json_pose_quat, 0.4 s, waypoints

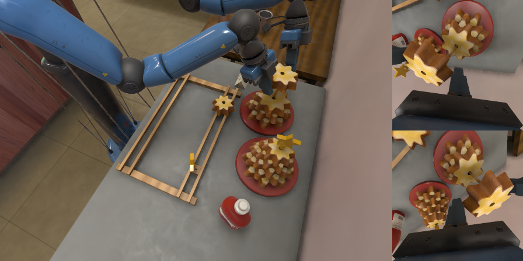R 642 0 217, 50 -1 -87, 49 83 27, 0. L 707 113 219, 25 -43 -86, 48 83 -28, 0. Base. Camera 554 -456 712, -16 45 -88, 96 28 -3
{"right": {"position": [0.642, 0.000, 0.217], "rotation": [0.248, 0.282, 0.924, 0.069], "gripper": 0.000}, "left": {"position": [0.707, 0.113, 0.219], "rotation": [0.178, 0.217, 0.941, -0.190], "gripper": 0.000}, "base": [0.000, 0.000, 0.000]}

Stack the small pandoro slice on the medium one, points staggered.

{"right": {"position": [0.662, 0.014, 0.213], "rotation": [0.248, 0.255, 0.931, 0.081]}, "left": {"position": [0.719, 0.127, 0.213], "rotation": [0.184, 0.192, 0.946, -0.185]}}
